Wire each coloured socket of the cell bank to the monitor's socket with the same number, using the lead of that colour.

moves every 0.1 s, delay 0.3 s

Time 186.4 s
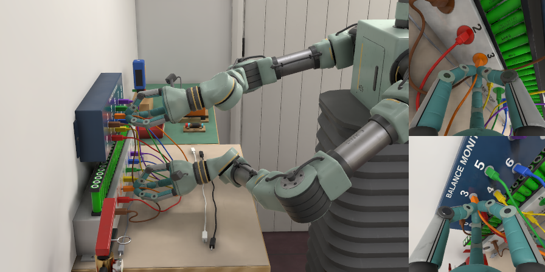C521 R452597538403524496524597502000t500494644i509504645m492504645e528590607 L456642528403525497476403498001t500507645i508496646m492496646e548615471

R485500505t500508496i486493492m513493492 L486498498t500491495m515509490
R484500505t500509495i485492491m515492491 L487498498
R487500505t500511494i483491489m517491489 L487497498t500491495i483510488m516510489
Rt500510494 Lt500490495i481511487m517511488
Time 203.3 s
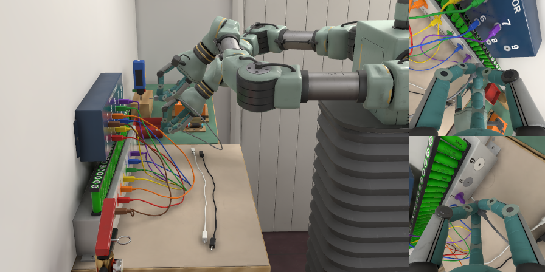C521 R464631600429569489569572510004t500494643i513504645m489504645e544574664 L464597575430571505429429505005t500507643i512497645m489496645e528571507

R488512497 L484513499
R494505499
hold
R501499499
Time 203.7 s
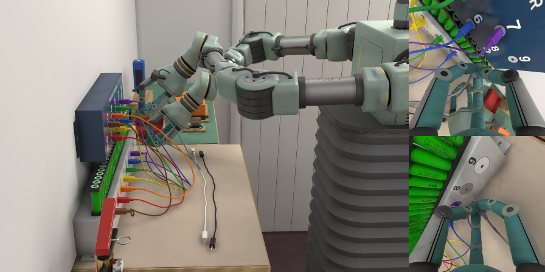C521 R456640599429569489569572511004t500494643i513504645m489504645e541579658 L454605576429570506430429506005t500507643i512497645m489496645e529575511

hold
hold
hold
L502499499
R502498498 L502499498
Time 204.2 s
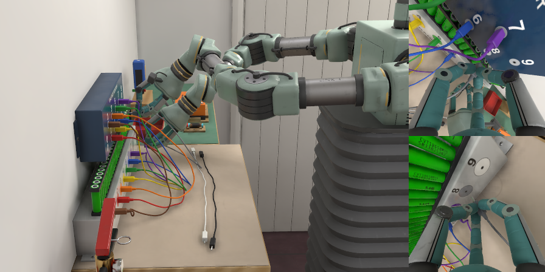C521 R455640599429569489568572511004t500494643i513504645m489504645e540580658 L453606576429570506430429506005t500507643i512497645m489496645e529576511

R501498497 L502499497
hold
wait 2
R502498499
hold
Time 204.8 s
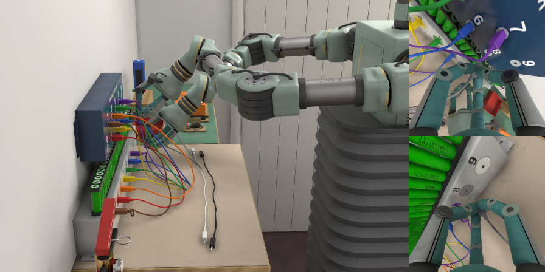C521 R455640598429569489568572511004t500494643i513504645m489504645e540580657 L453606575429570506430429506005t500507643i512497645m489496645e529576511

R501498499
R498499498500500501500 L499498499500500501500
R494500497 L496499498500499501500
R492500497500500502500 L493499498
R491500497 L493499498501499501500
R492499498 L493499499
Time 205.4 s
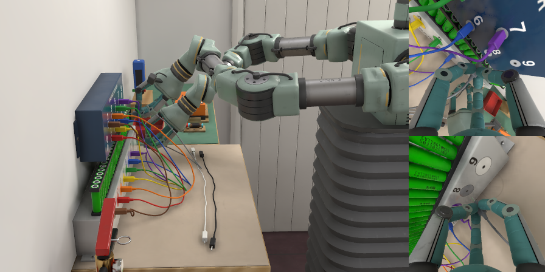C521 R454640598428569489568573511004t500494643i513504645m489504645e540580657 L452606575429570506430428506005t500507643i512497645m489496645e529576511

R493499498 L494498499
R494498499 L495498498i486504493
R495498499 L496498498
L498498498
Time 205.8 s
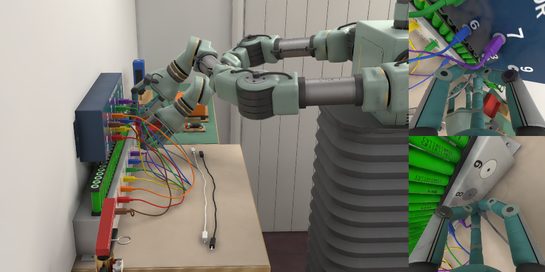C521 R451641598428568489567573510004t500494643i513504645m489504645e539581655 L449607575428569506431428505005t500507643i512497645m489496645e529575512

hold
hold
L501499499
hold
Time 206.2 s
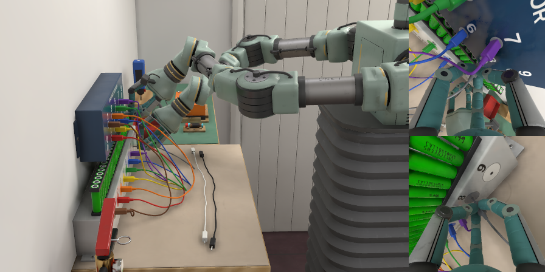C521 R450641598427568489567573511004t500494643i513504645m489504645e538580654 L448606575428569506431428505005t500507643i512497645m489496645e529575513

hold
hold
R499498499t500507496i482493489m518492489 L500499499t500493496i482507490m517507490
R498499499t500508496i481492489 L499499499t500492496i481508489m519508489
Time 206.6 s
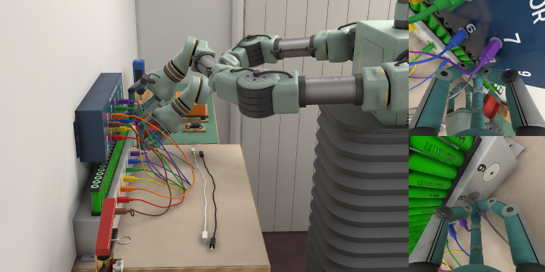C521 R450641598427568489567573511004t500494643i513504645m489504645e538580654 L448606575428569506431428505005t500507643i512497645m489496645e529575513

R496498499m519491488 L497499498
R495499499t500508496i481492489 L495499497t500492496
R493499499 L493499497t500492495i480508488
R492499499t500507496 L492500496
Ri481491488m519492488
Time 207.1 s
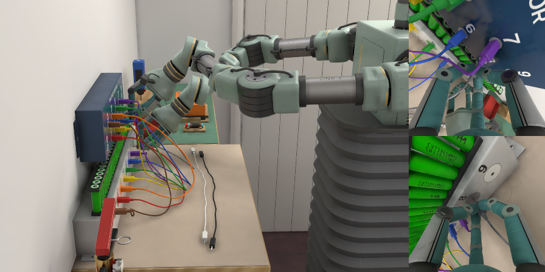C521 R449640598427568489567573510003t500495643i512504645m490504645e538580653 L448606575428569506431428505004t500506643i512497645m489496645e529575514

Lt500493496
Rt500506497i481490488m520493488
hold
hold
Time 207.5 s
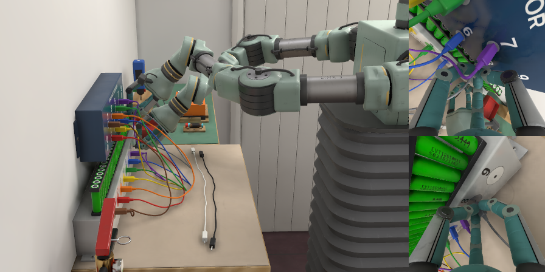C521 R448640598428568489567573510002t500496642i512505645m490503645e537580652 L446606575428569506431428505003t500504642i511496645m489496645e529575515

hold
R499499500t500503499i490495495m511496495 L499499498t500495498i482508490m517507490
R500498500t500499500i499500500m500499500 L500498498t500503501i491503495m509503495
Rt500498500i501501500m499501500 Lt500512504i501497500m498496500
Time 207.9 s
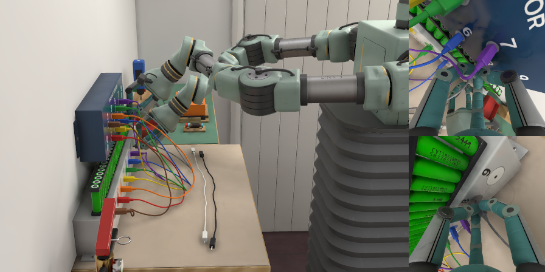C521 R448640598428568489567573510002t500497642i512505645m490503645e537580652 L446606575428569506431428505003t500504642i511496645m489496645e529575515

Rt500497500i502501500m498501500 L500498498t500514504i505495501m495494501
R501499499t500496500i503501499m498502499 L501498498t500512504i505495502m495494502
Rt500496500i503502499m497502499 Lt500506501i505496501m495496501
Ri502501500 Li502499501m498499501
Rt500494502i500501501m498502501
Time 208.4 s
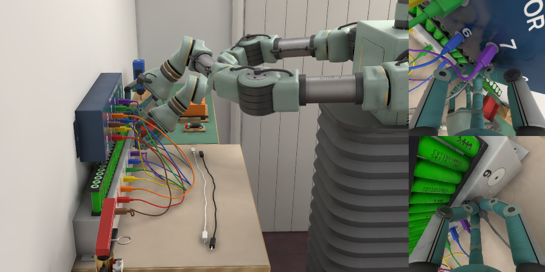C521 R447640598428568489567573511007t500494642i514506646m487504646e537580653 L445606575428569506431428505017t500516646i514492646m486492646e529574515

Rt500493503i500501501m499503501 Lm501501500
R502499499500500501500t500493503i500501501m499503501 L502499499500500501500
R505501499500502507500t500495502i500501501 L504501499500498507500t500499501
R509502499499503514500t500495502 L507503499500497514500
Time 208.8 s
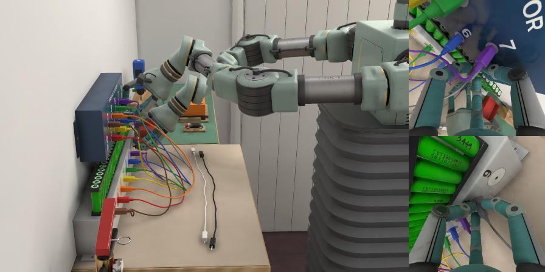C521 R447640598427568489567573510015t500488643i516508646m485506645e537580653 L446606575428569506431428505024t500520646i517490647m483490647e529574514

R511503499499504519500t500495502 L510504499500496520500t500499500
R513503499498505521500 L512504500500496522500
R513503499498505522500t500499500 L512504500501495523500
R513503499498505523500m499501501 L511504500501495523500i499500499
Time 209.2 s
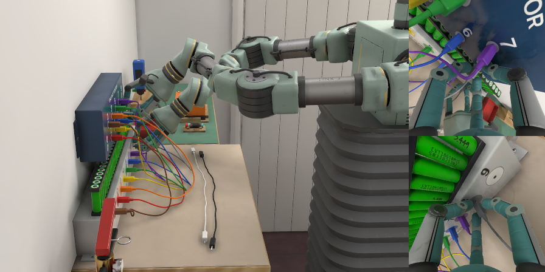C521 R448641598422561490561579509020t500482646i516509647m484508646e540586655 L446607575422562504438422503023t500519647i517490647m483490647e529578512

R512503499498505523500 L511504500501495523500
R511503499498505522500 L510504500501496521500
R509501498498503516500 L508502500501497516500
R506499498499502509500
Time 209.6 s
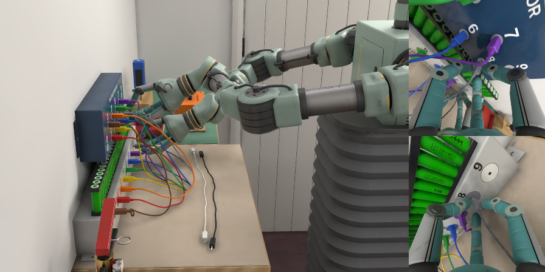C521 R452642598409540494540592504022t500481646i516509647m483509646e546600657 L449608575409540499460409500022t500519647i516490647m483491647e531587510

hold
R501498499t500504500i496498500m504498500 Lt500496500i497502500m504502500
Rm505497500 Lt500495500m505503500
Rt500504500i495498500m505497500 Lt500495500i496502500
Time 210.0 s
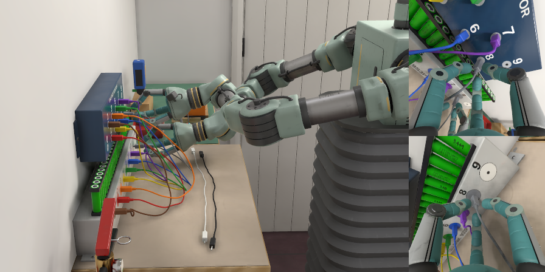C521 R454642598403524497524597501022t500481646i516509647m483509647e549607656 L451608575403524496476403498022t500519647i516490646m483491647e532592511

Rt500504501i495497500m505497500 Lt500495500i496502500m505503500
Rt500504501m504498500 Lt500496500i496502500m504502500
Rt500503500i499499500m502499500 Lt500499500i498501500m501501500
Rt500507496i491495495m510495495 Lt500494497i492505496m509505495
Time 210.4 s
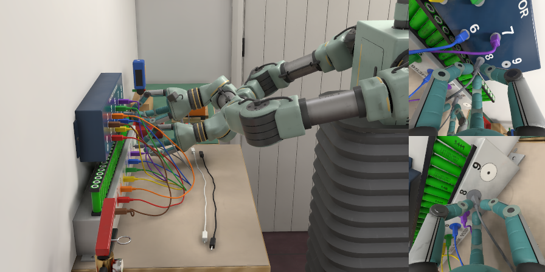C521 R454642598403524497524597501013t500485646i512507647m488507647e549607656 L451608575403524496476403498012t500513647i513492646m488493647e532592511

Rt500502500i499500500m501500500 Lt500487493i485509490m516509489
Lt500485492i482511488m519511487
R499499499t500502499i497498498m504498498 L500499498t500489494i485509490m516508490
R496500500t500506497i491495495m510494495 L497500498
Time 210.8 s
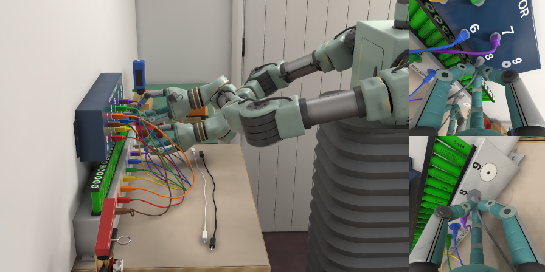C521 R454642598403524497524597501003t500490646i508504646m492504646e549607656 L451608575403524496476403498003t500509645i509495646m492496646e532592511

R494500500 L495500497
R492499500t500504498i493496497m507496496 L492499496i486508491m515508491
R489498500i494497497 L490499496
R487497500t500502499i495497498m505497497 L487500495
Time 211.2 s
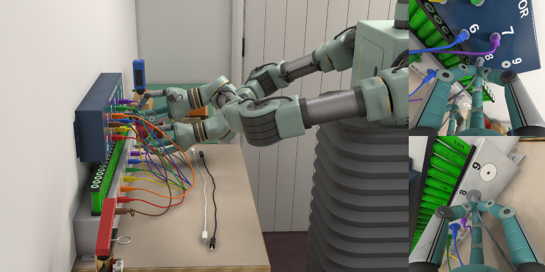C521 R454642598403524497524597501002t500491646i508505646m492505647e549607655 L451608575403524497476403498000t500507645i508495645m493497645e532591511

R486497500 L485500494
R485497500t500502499i494496497m506495497 L484500493
R486497500t500503499i492495496m508494496 L485500493
Rt500504499i492494496 Li485509491m515508490
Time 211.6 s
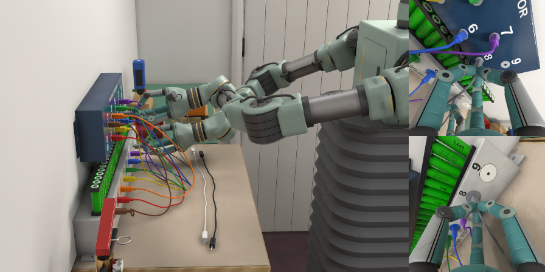C521 R453642598403524497524597501002t500492645i508505646m492506646e548606654 L450608575403524497476403498000t500507645i508495645m493497645e532591512

Rt500505498i490493495m510493495 Lt500490494i484510489m516509489
Rt500504498i491493495
Rt500502499i492494496m508493496 Lt500489494i483510489m517510489
Ri494495496m507494496 Lt500488493i481511487m519511487
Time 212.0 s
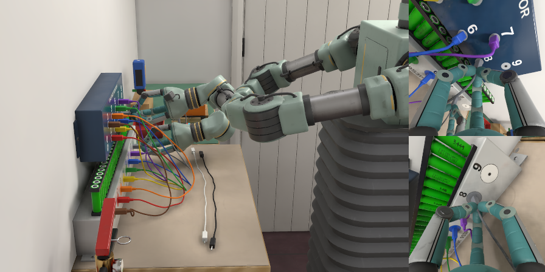C521 R452642598403525496525597501002t500493645i508506646m492506647e548606654 L449608575403525498476403499000t500506644i509495645m493496645e532590512

R492497500t500501500i495495497m506495497 L492499495t500490494i483510489m517510489
R499498500t500498500i498497498m502497498 L499499497t500497498i491506495m509505495
R502498500t500492502i505501500m495501500 L502498498t500508501i502499500m497498500
R502498500t500490502i506502500m493502500 L502498498t500511503i506497502m492496502
Rt500490502i507503501m493503501 Lt500511503i507496502m492495502
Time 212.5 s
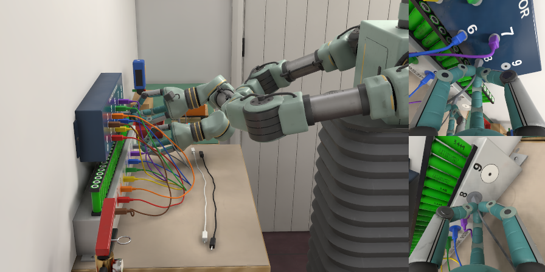C521 R452642598403525496525597501002t500493645i508506646m492507646e548606654 L449608575403525497475403499000t500506644i509495645m493496645e532590512

Ri504502501m494502501 Lt500507502i505497502m493495502
Rt500499500m498501500 Lt500502500m496497501
Rt500501500 Lt500499500i500499500m500499500
R505497499t500497500i504502500m497502500 L505497500t500503500i503498500m498499500
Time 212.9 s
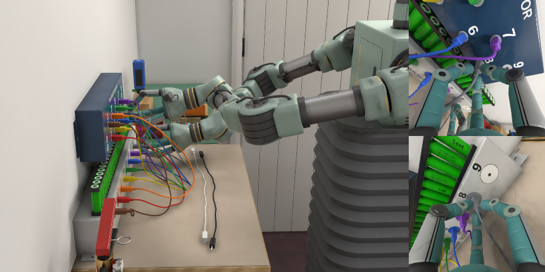C521 R451642598403524497524597501019t500482647i515509647m485509647e548607655 L448608575403525496476403498019t500518647i515492647m485492647e532591511

R508497499e500497501 L508497499
R511494499500500498500 L512494500500500498500
R514489499500500495500 L514490499500500495500
R517482500500500490500 L518482499500500491500
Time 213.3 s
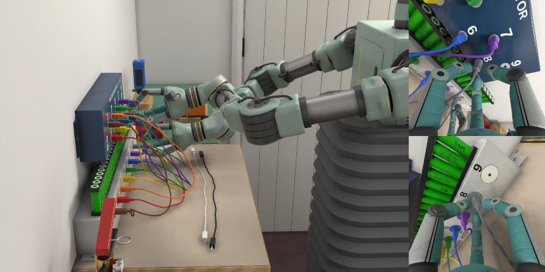C521 R453642598403524497524597501024t500480647i517510647m482510647e549607655 L450608575403524497476403498024t500520647i517490647m483490647e532591511

R522476500501500486500 L523475499500500486500
R528468500501500482500 L529468498501500482500
R534463500501501479500 L535464497501499478500e496480506
R539461501500503477500 L540467488501496477500
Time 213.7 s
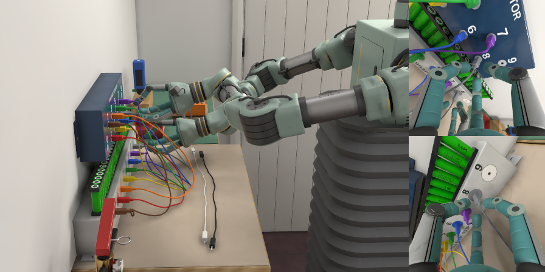C521 R458638599405533497533595501027t500479647i519511647m481511647e549602659 L455604575405533497468405498026t500521647i518489647m482490647e532589510

R540465503499507478500 L543474474502492478500
R537472505499511480500 L542488459503487481500e501507495
R532480506499515484500 L537499447503484485500e498501479
R527486506499518488500 L532508441502481489500e493478460
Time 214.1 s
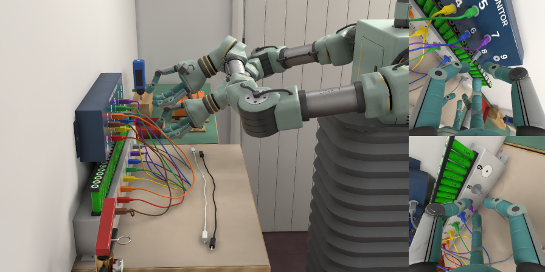C521 R470627600416554500554584499027t500479647i519511647m481511647e548590664 L467594572417555494445416495026t500521647i518489647m482490647e531585511

R523492506499519491500 L529515438502480492500e491453444
R520496506498519494500 L528520437501479494500e493436443
R518499505498519495500e488491485 L527524436501478495500e498436447
R518502505499519496500 L527527436501478495500e504443456
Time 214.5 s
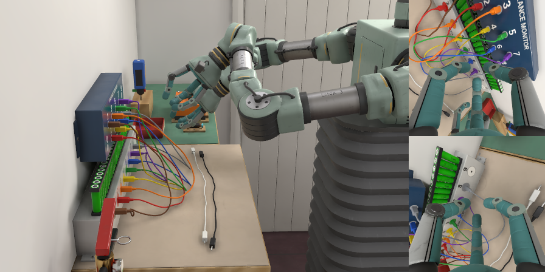C521 R480622603426567513565575487027t500479647i519511647m481511647e544584661 L479596555427567482436425482026t500521647i518489647m482490647e529581500

R517502505499519497500 L526528437502478496500e507459460
R517504504500519498500 L526529438502478496500e508476464
R518506504499519498500 L527531440502479497500e508492468
R518506502500519498500 L527531442501479497500e508497469
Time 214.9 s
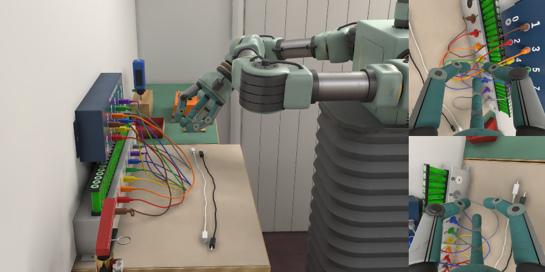C521 R485622605434570526565571472027t500479647i519511647m481511647e541581657 L488604535436570467439428466026t500521647i518489647m482490647e530560484

R519507502499519498500 L528532444501480497500e508504472
R520509501499519498500 L529534446501480497500e508507473
R521512501499519498500 L530536448501480498500e509512471
R520516500499518498500 L528540451501480498500e509519473
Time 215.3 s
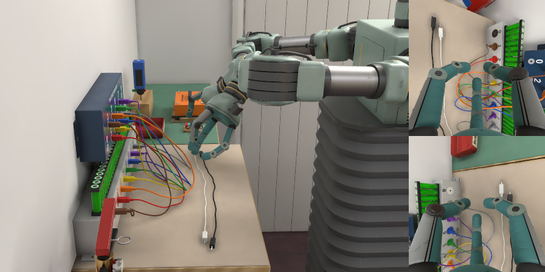C521 R491625607443572539559569458027t500479647i519511647m481511647e537577652 L496615515448572455447431451026t500521647i518489647m482490647e532557473

R518524499500517498500 L526546455501482498500
R513532499500513498500 L519549465500486498500
R505541499500508499500 L509551479500491499500
R498543500e505544495 L500548491
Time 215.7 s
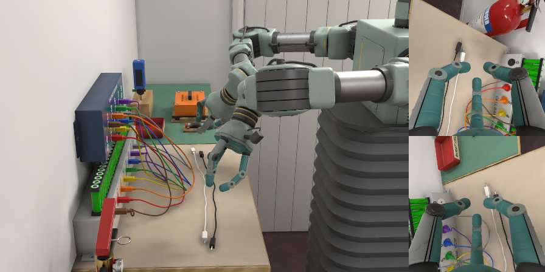C521 R498631607453574549550568446027t500479647i519511647m481511647e533573646 L506629498461574446458433439026t500521647i518489647m482490647e535562464

R492538501 L493539498
R491528501 L492528500e505535499
R494521502 L494520499
R498514501 L498515497
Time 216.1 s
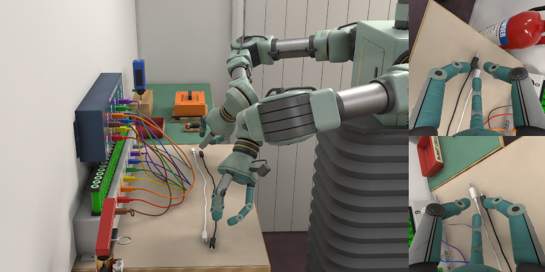C521 R498644607458574552547567443027t500479647i519511647m481511647e533583643 L507645493466575443462433436026t500521647i518489647m482490647e537574462

R502510502500501501500 L502510496
R505506502 L507506495
R508503502499502500500 L511503494
R510500501499502500500 L513500493
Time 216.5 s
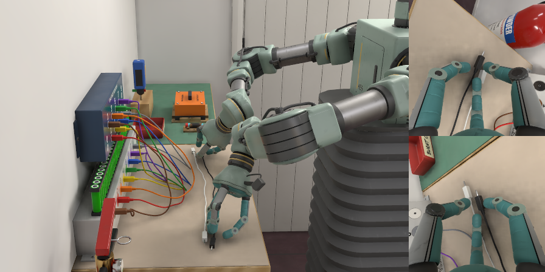C521 R496651608458574552547567443027t500479647i519511647m481511647e535589643 L505651492466575443462433436026t500521647i518489647m482490647e538581462

R511499501500503500500 L513500493i501499500
R507499500m501501500 L509499495m500498500
R501498499 L502499497i502499501
R497498499 L498498499i502498501m500497500
